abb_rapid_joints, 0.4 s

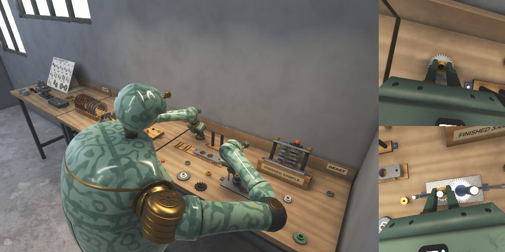R joints 82 21 -81 104 79 -94 -97, 535 -2 937, 45 22 -86, 46 -89 1, 22. L joints 62 57 -56 83 72 -80 -111, 613 453 875, 45 19 -87, 37 -93 -1, 22. Torso joints 296. Base. Camera -52 -618 1648, 42 76 -49, 87 -49 -2
T_ROB_R: MoveAbsJ [81.9,21.0,-80.7,103.8,78.9,-94.2,-97.3], vmax, fine, tool0;
T_ROB_R: g_MoveTo 21.7;
T_ROB_L: MoveAbsJ [61.7,56.5,-56.2,82.7,72.1,-80.2,-110.6], vmax, fine, tool0;
T_ROB_L: g_MoveTo 21.9;
Set_torso [296.5];
Set_base [0.0,0.0,0.0];

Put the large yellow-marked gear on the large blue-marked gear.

T_ROB_R: MoveAbsJ [80.9,21.0,-81.1,103.3,77.6,-93.3,-97.9], vmax, fine, tool0;
T_ROB_R: g_MoveTo 31.7;
T_ROB_L: MoveAbsJ [61.7,56.4,-56.2,82.6,72.1,-80.2,-110.6], vmax, fine, tool0;
T_ROB_L: g_MoveTo 0.8;
